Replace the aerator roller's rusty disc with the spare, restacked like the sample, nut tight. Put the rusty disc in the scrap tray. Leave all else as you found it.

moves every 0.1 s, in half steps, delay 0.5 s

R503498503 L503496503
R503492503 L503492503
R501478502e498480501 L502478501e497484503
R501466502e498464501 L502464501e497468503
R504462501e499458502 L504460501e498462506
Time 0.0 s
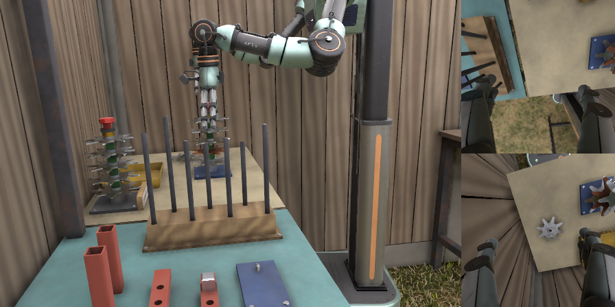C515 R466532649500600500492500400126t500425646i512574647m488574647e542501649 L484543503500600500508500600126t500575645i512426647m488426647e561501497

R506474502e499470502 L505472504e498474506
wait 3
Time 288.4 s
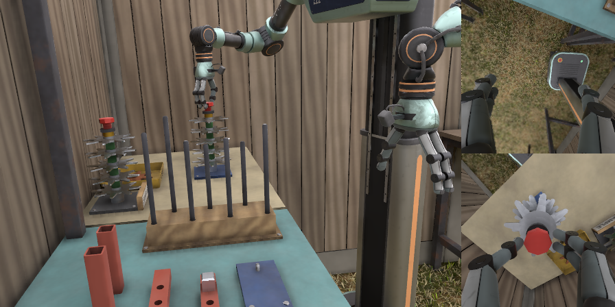C515 R476540579500600500460500408046t500468645i512531646m488531647e539486627 L583560414500600500465500594126t500575645i512426647m488426647e647460392

R503498500500392500500
R503498500500394500500
R503498500500392500500
R501498502500392500500
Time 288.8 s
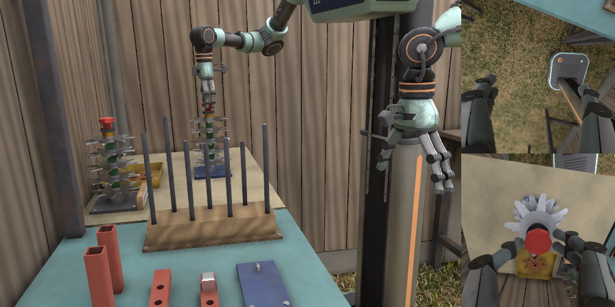C515 R476540579500600500527500404046t500468645i512531646m488531647e539486627 L583560414500600500465500594126t500575645i512426647m488426647e647460392

R501498502500400500500
R500498500500436500500
R502500499500478500500
R503500500500496500500
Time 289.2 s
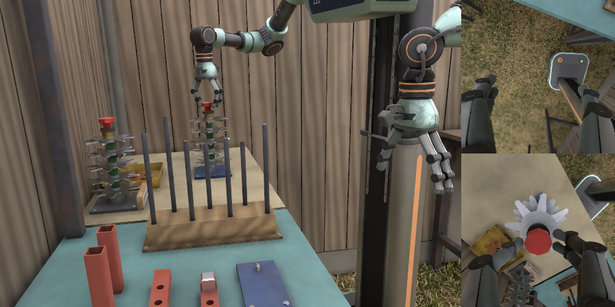C515 R476540579500600500592500461046t500468645i512531646m488531647e539486626 L583560414500600500465500594126t500575645i512426647m488426647e647460392

hold
Rt500503500i500496500m500496500
Rt500511500i500488500m500488500
R501498502500502500500t500511500
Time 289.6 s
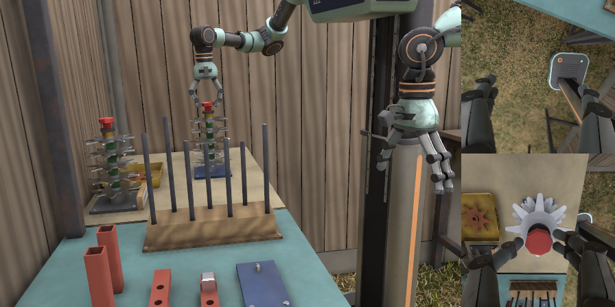C515 R476540579500600500599500517046t500468645i512531646m488531647e539485627 L583560414500600500465500594126t500575645i512426647m488426647e647460392

Rt500502500i500498500m500498500
R501498502500502500500t500512496i500492497m500491497
R500500500500502500500t500524490i500483493m500482493
R500500500500502500500t500529487i500479492m500478491
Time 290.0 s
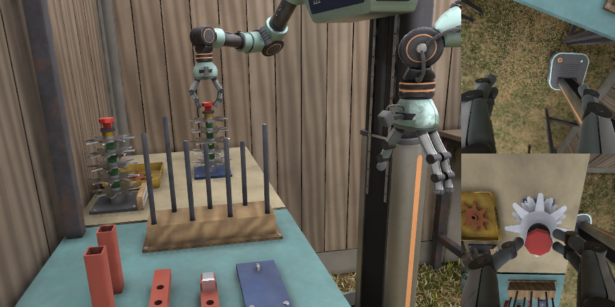C515 R476540579500600500598500518044t500469645i512530646m488530647e539486627 L583560414500600500465500594126t500575645i512426647m488426647e647460392

hold
R503498500500508500500t500529488i500477492m500476492
R503498500500542500500i500476492m500476492
R503498500500578500500
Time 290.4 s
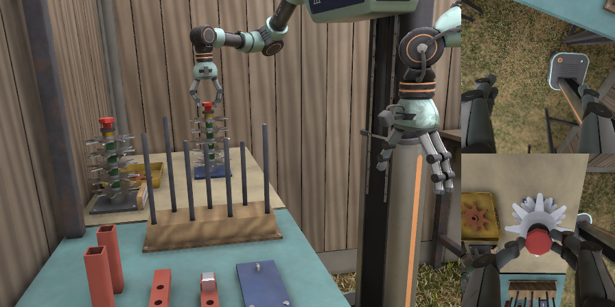C515 R476540579500600500599500517036t500472645i512526647m488526647e539486627 L583560414500600500465500594126t500575645i512426647m488426647e647460392

R503498500501600502500
R503498500501604502500
R503498500498608501500
R502498499498608501500
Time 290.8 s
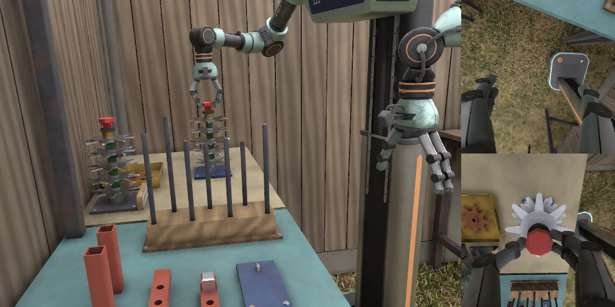C515 R476540579500600500599500511034t500474645i512525646m488526646e539486626 L583560414500600500465500594126t500575645i512426647m488426647e647460392

R502498499500610500500
R502498499500606500500
R502498499501606502500
R502498499501606502500
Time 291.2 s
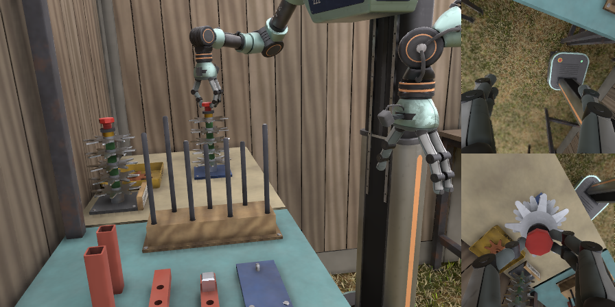C515 R476540579500600501582500443034t500474645i512525646m488525646e539487626 L583560414500600500465500594126t500575645i512426647m488426647e647460392

R502498499500606500500
R499498498500606500500
R499498498500606500500
R499498498501606502500
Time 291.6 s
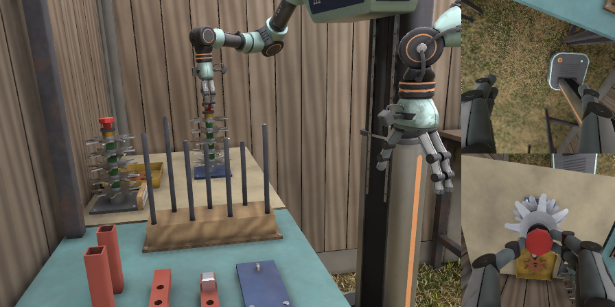C515 R476540579501600500527500404034t500474645i512525646m488525646e539486626 L583560415500600500465500594126t500575645i512426647m488426647e647460392

R500498500501608502500
R500498500500602500500
R499498498500586500500
R499498498500568500500
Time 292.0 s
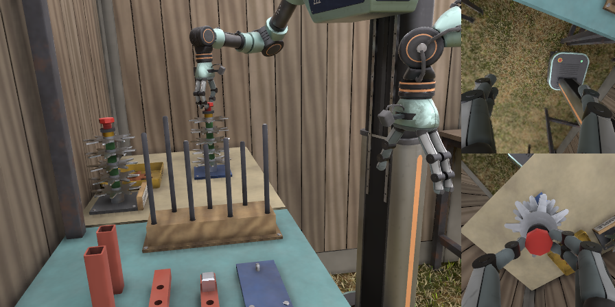C515 R476540579501600500444500417034t500474645i512525646m488525646e539486626 L583560415500600500465500594126t500575645i512426647m488426647e647460392

R500498500500556500500
R498498501500554500500
R498498501501554502500
R498498501501554502500
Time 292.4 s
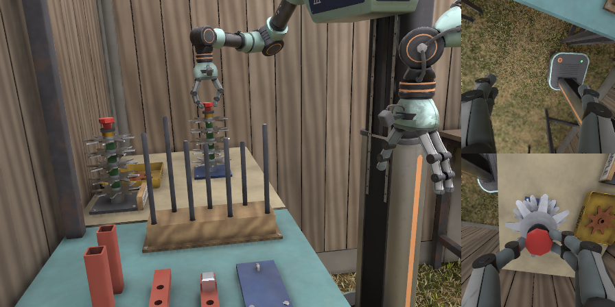C515 R476540579501600500402500478034t500474645i512525646m488525646e539486627 L583560414500600500465500594126t500575645i512426647m488426647e647460392

R498498501500554500500
R498498501500556500500
R498498501500554500500
R498498501500554500500
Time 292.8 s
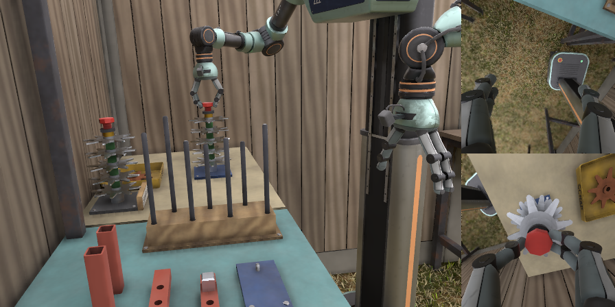C515 R476540579501600499402501520034t500473645i512525646m488525646e539486627 L583560414500600500465500594126t500575645i512426647m488426647e647460392

R498498501500554500500
R498498501501554502500
R498498501501542502500
R498496501500528500500
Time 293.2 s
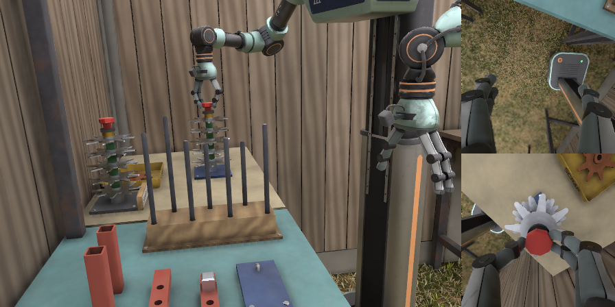C515 R476540579500600500417500556034t500473645i512525646m488525646e539485627 L583560414500600500465500594126t500575645i512426647m488426647e647460392

R498496501500520500500
R498498501500520500500
R498498501500520500500
R498496501500518500500
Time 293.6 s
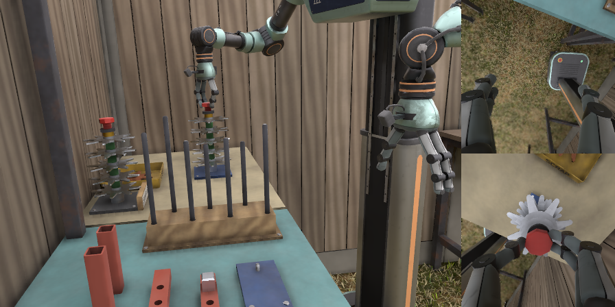C515 R476540579500600500444500583034t500474645i512525646m488525646e539485627 L583560414500600500465500594126t500575645i512426647m488426647e647460392

R500498503500518500500
R500498503500518500500
R501498502500498500500
hold
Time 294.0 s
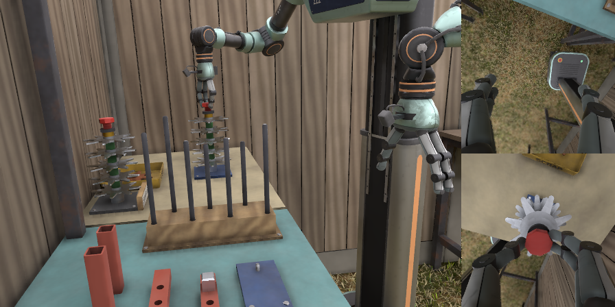C515 R476540579500600500457500590034t500474645i512525646m488525646e539486627 L583560414500600500465500594126t500575645i512426647m488426647e647460392

hold
hold
hold
Rt500524491i500482494m500481494
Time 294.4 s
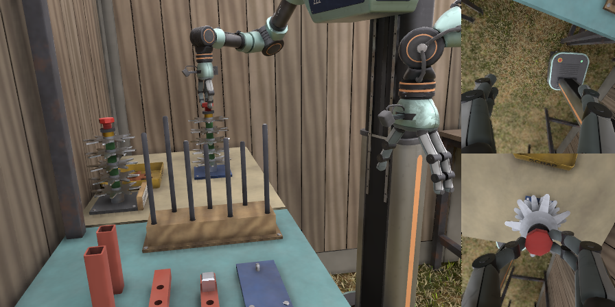C515 R476540579500600499467501594034t500474645i512525646m488525646e539485627 L583560414500600500465500594126t500575645i512426647m488426647e647460392

R500498500500498500500t500510497i500493498m500493498
Rt500499500i500501500m500501500
R501498502500500500500t500498500i500502500m500502500
Rt500497500i500503500m500503500
Rt500497500i500504500m500504500
R502486499t500489500i500511500m500512500
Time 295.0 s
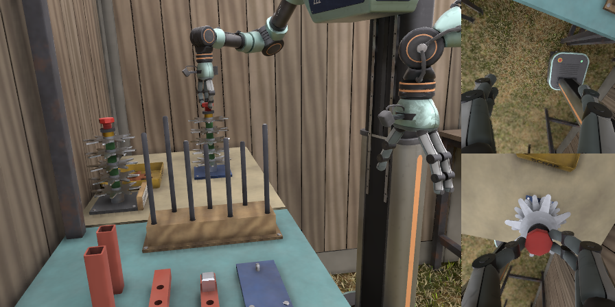C515 R476540579500600500463500593034t500473645i512525646m488525646e539485627 L583560414500600500465500594126t500575645i512426647m488426647e647460392

R503472500t500481500i500519500m500519500
R501458502t500478500i500522500m500522500
R499454506i500517500
R485466521
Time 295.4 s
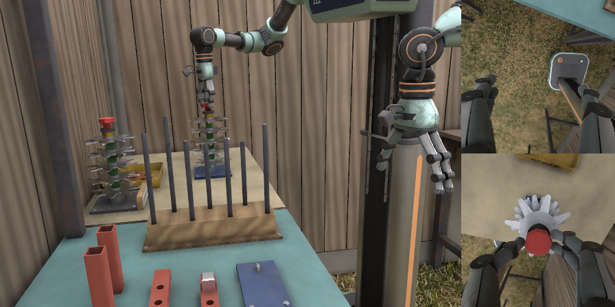C515 R476540579500600500462500593041t500470645i512528646m488528647e539486627 L583560414500600500465500594126t500575645i512426647m488426647e647460392

R469480540t500497500
R452488560
R443488574
R440482584
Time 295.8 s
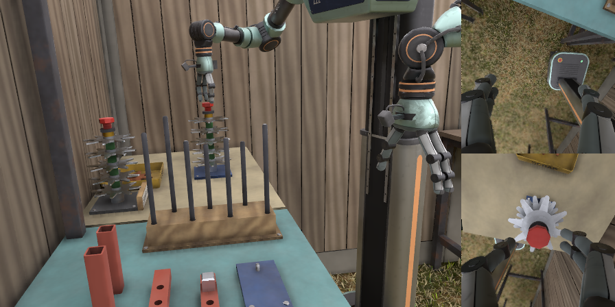C515 R476534579500600500462500593078t500451645i512547647m488547647e537481629 L583560414500600500465500594126t500575645i512426647m488426647e647460392

R446478582
R453478571
R464482559
R473486542
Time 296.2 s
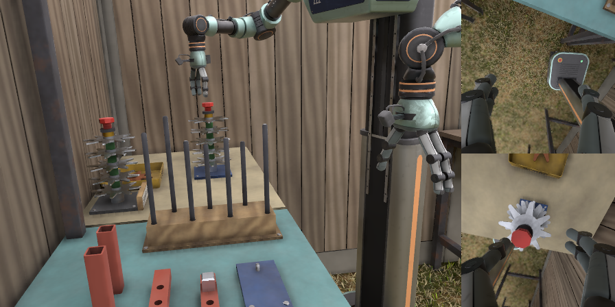C515 R468530588500600500462500593089t500446645i512552647m488552647e533470634 L583560414500600500465500594126t500575645i512426647m488426647e647460392

R481488529
R492494513
hold
hold
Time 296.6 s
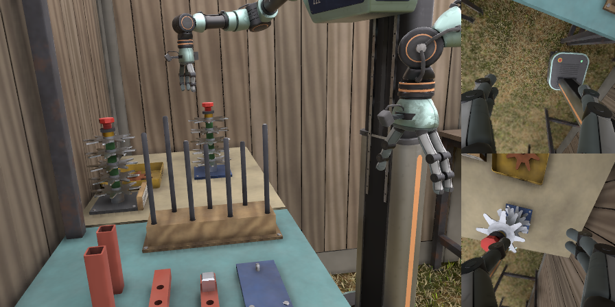C515 R458526603501600499462501593089t500446645i512553647m488552647e530462636 L583560415500600500465500594126t500575645i512426647m488426647e647460392

hold
hold
hold
hold
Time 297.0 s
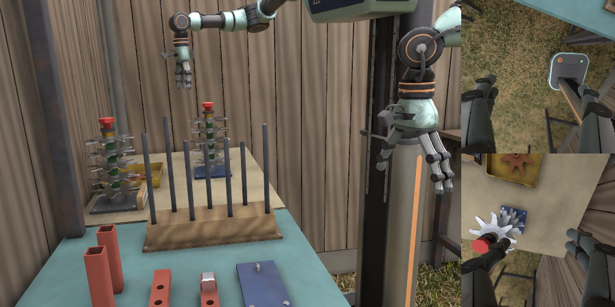C515 R453524610500600499462501593089t500446645i512553647m488552647e528463635 L583560414500600500465500594126t500575645i512426647m488426647e647460392

hold
hold
hold
hold
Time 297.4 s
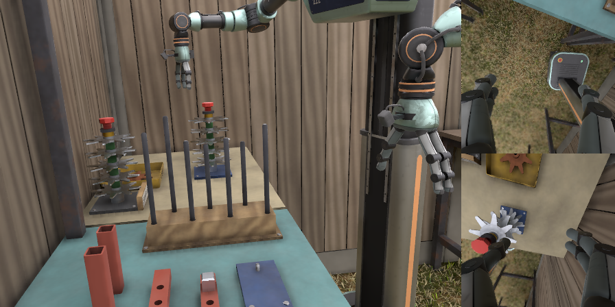C515 R453524609500600500462500593089t500446645i512553647m488552647e528463635 L583560414500600500465500594126t500575645i512426647m488426647e647460392

hold
hold
